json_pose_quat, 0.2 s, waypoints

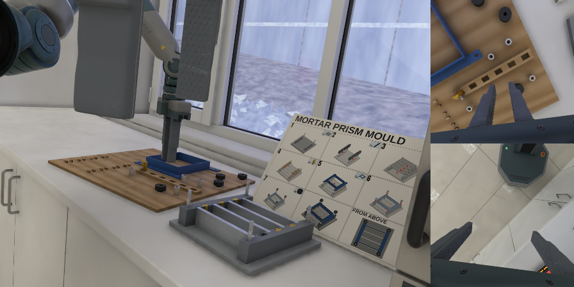R 496 -164 347, 0 0 -100, 0 100 0, 128. L 245 647 98, 1 -1 -100, 69 -72 1, 28. Base. Camera 575 -384 361, -19 96 -19, 97 21 13
{"right": {"position": [0.496, -0.164, 0.347], "rotation": [0.001, 0.000, -1.000, 0.000], "gripper": 0.128}, "left": {"position": [0.245, 0.647, 0.098], "rotation": [0.006, 0.928, 0.373, 0.004], "gripper": 0.028}, "base": [0.000, 0.000, 0.000]}

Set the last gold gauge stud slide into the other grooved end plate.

{"right": {"position": [0.496, -0.163, 0.347]}, "left": {"position": [0.181, 0.698, 0.094], "rotation": [0.001, 0.871, 0.491, 0.003]}}
